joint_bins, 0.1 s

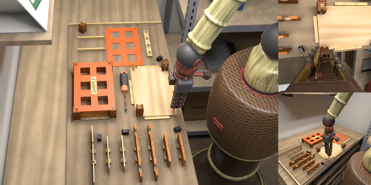R joints 9 -8 42 120 -19 30 31, 355 -95 105, -7 -15 -99, -39 -91 17, 25. Torso joints 298. Base. Camera 978 623 1208, -35 -55 -75, -87 48 5

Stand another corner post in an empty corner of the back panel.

134 128 126 131 139 124 113 27 128 128 128 128
